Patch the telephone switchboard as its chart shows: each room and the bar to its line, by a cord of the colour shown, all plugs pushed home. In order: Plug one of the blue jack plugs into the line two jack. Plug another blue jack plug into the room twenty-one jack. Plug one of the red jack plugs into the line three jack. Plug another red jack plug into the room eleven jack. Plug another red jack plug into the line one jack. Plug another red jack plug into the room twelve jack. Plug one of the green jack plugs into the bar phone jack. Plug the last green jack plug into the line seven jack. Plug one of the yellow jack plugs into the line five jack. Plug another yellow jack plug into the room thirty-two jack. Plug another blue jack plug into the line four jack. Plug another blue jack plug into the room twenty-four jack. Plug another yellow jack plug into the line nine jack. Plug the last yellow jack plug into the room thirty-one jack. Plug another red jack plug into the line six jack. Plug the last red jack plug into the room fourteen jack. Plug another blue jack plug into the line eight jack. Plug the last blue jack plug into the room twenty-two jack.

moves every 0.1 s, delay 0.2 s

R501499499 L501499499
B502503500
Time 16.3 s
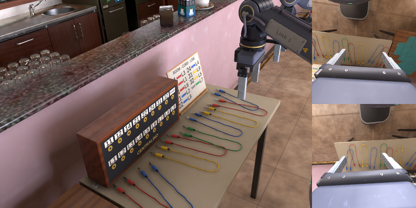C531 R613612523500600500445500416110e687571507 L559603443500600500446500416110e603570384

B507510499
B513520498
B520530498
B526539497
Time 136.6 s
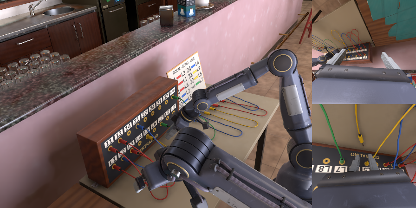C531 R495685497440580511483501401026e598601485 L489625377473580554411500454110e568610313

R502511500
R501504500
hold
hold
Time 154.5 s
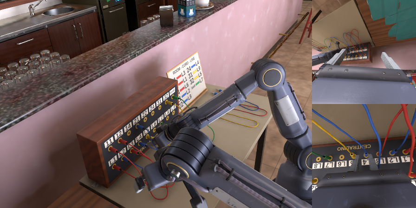C531 R478679482438565545441500419026e581601464 L489625377473580554411501454110e568610313

R526463529497511498500
R529468533497512498500
R531473536497512499500
R534477540497512499500
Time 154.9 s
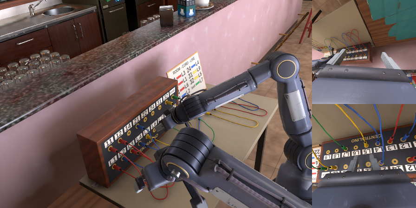C531 R489665491447568550430498428034e593597468 L489625377473580554411501454110e568610313

R535482541497512498500
R537486543497513498500
R537492543497512498500
R537497542497512499500
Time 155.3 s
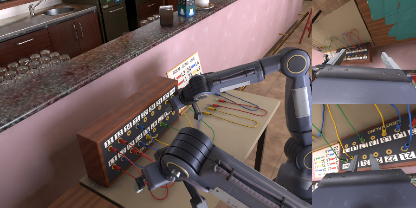C531 R501655508457571555419497441034e603595472 L489625377473580554411500454110e568610313

R538500543497512499500
R538503543497512498500
R536512541497513498500
R533522537496514498500
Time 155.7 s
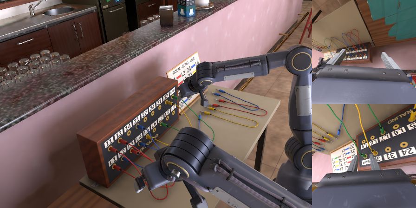C531 R516653526469575559410496456034e610595475 L489625377473580554411500454110e568610313

R527534531496513498500
R522543525497512498500
R518549519497512498500
R516549516497512499500
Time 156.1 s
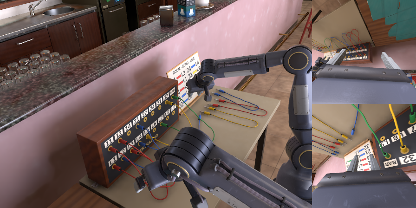C531 R529662542482579559403498474034e609596478 L489625377473580554411500454110e568610313

R513548513498510499500
R511545511498508499500
R507536506499505499500
R504525503
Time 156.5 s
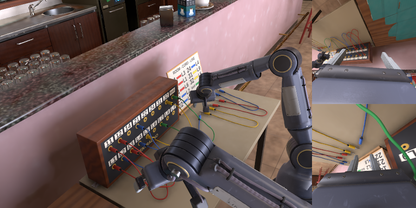C531 R535683550494581558400499490034e599600481 L489625377473580553411500454110e568610313

R501513500
hold
R501499499
hold
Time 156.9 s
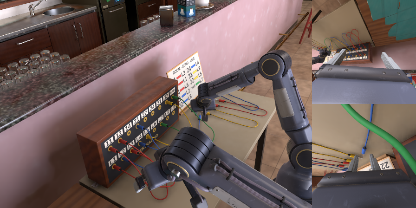C531 R537694552497582557400500495034e593602484 L489625377473580553411500454110e568610313

hold
hold
R501504503500496500500
R501510506500493500500
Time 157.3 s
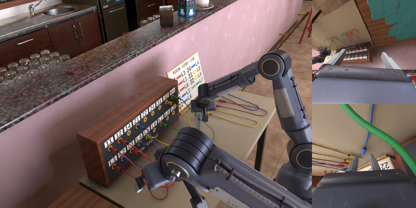C531 R537694552497582557400500495034e593602484 L489625377473580553411500454110e568610313

R501513507500493501500
R500513505500495501500
R500511503500497500500
R501510502
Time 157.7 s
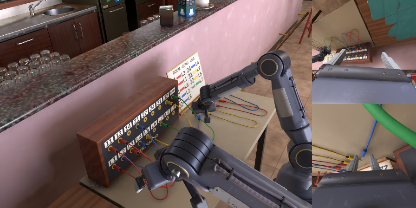C531 R536699554492582557401500487034e593603485 L489625377473580553411500454110e568610313

hold
hold
R500499499
R500500499500500500466
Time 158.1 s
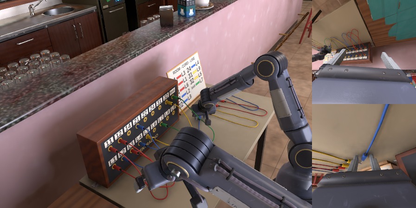C531 R536702555491582557401500485034e591604486 L489625377473580553411500454110e568610313

hold
hold
hold
hold
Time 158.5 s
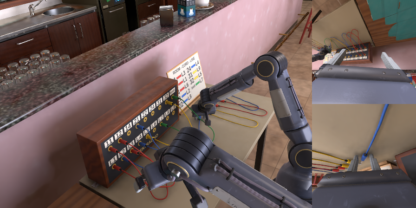C531 R536702555492582557401500485034e591605486 L489625377473580553411500454110e568610313

hold
hold
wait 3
R501488499500499501500
R500476499500497501500
